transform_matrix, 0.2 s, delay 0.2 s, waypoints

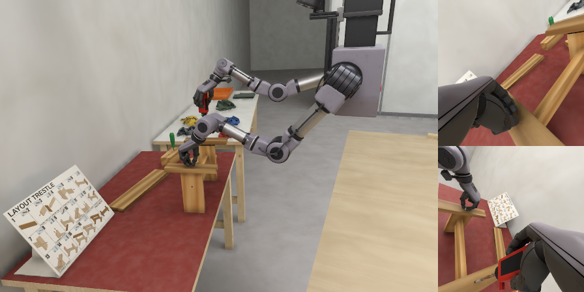R 728 -46 448, 16 -1 -99, 54 84 8, 31, tips -7 19 121, 22 61 123, 5 70 125, -13 77 122, -32 65 110. L 652 268 255, 0 0 -100, -100 5 0, 5, tips 15 -37 124, 21 -57 125, 5 -56 125, -11 -40 66, -27 -38 60. Base. Camera -29 1371 801, 41 -85 -34, -91 -42 -6
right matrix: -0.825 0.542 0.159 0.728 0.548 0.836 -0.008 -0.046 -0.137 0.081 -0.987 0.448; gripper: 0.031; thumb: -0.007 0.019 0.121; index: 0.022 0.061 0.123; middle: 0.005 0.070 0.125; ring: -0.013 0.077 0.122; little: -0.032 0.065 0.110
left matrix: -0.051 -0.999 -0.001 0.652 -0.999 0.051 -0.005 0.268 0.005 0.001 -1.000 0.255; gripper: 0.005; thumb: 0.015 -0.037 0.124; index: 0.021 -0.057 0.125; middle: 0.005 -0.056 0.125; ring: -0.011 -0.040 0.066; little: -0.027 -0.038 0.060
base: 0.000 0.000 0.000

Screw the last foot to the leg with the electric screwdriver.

right matrix: -0.831 0.534 0.158 0.727 0.540 0.842 -0.010 -0.047 -0.138 0.077 -0.987 0.445; gripper: 0.016; thumb: 0.011 0.067 0.104; index: 0.020 0.040 0.112; middle: 0.005 0.055 0.119; ring: -0.011 0.071 0.121; little: -0.025 0.067 0.110
left matrix: -0.066 -0.998 0.003 0.652 -0.998 0.066 0.002 0.269 -0.002 -0.003 -1.000 0.253; thumb: 0.014 -0.037 0.124; index: 0.021 -0.056 0.126
